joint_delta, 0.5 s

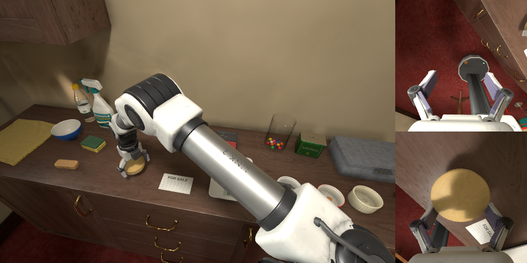R joints 113 -15 68 8 -44 -6, 662 -111 47, 1 0 -100, 25 -97 0, 95. L joints 151 0 93 0 -58 0, 564 249 307, 0 0 -100, 0 -100 0, 96. Torso joints 692. Camera 127 -46 663, 62 -43 -66, -56 -83 0

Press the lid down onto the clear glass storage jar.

R637596667470523512490 L499500499500500500500
